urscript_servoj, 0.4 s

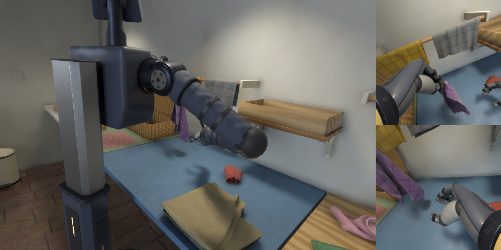R joints 5 62 -45 124 2 -22 115, 432 -137 176, 16 80 -57, 98 -20 0, 37, tips 15 21 124, 21 72 126, 4 73 125, -12 73 121, -28 75 109. L joints 70 39 -55 120 57 -74 62, 519 37 417, 6 -40 -92, -95 27 -17, 0, tips 13 -38 125, 20 -49 125, 4 -49 126, -12 -47 122, -28 -49 109. Torso joints 816. Base. Camera -486 -649 556, 82 50 -27, 53 -84 5
servoj([0.0936, 1.0854, -0.7903, 2.1704, 0.0427, -0.3774, 1.9991]) # right
rq_move(157) # right
set_thumb([0.015, 0.021, 0.124]) # right
set_index([0.021, 0.072, 0.126]) # right
set_middle([0.004, 0.073, 0.125]) # right
set_ring([-0.012, 0.073, 0.121]) # right
set_little([-0.028, 0.075, 0.109]) # right
servoj([1.2219, 0.6809, -0.9638, 2.0945, 0.9979, -1.2913, 1.0840]) # left
rq_move(255) # left
set_thumb([0.013, -0.038, 0.125]) # left
set_index([0.020, -0.049, 0.125]) # left
set_middle([0.004, -0.049, 0.126]) # left
set_ring([-0.012, -0.047, 0.122]) # left
set_little([-0.028, -0.049, 0.109]) # left
set_torso([0.816])
set_base([0.000, 0.000, 0.0000])

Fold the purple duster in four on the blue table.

servoj([-0.0891, 0.9647, -0.6567, 2.2438, -0.1800, -0.5079, 2.1047]) # right
rq_move(158) # right
set_thumb([0.015, 0.022, 0.124]) # right
set_index([0.021, 0.072, 0.125]) # right
servoj([1.2193, 0.6826, -0.9638, 2.0958, 0.9967, -1.2890, 1.0839]) # left
set_thumb([0.017, -0.061, 0.116]) # left
set_index([0.019, -0.036, 0.120]) # left
set_middle([0.005, -0.043, 0.123]) # left
set_torso([0.817])
set_base([0.000, 0.000, -0.0004])
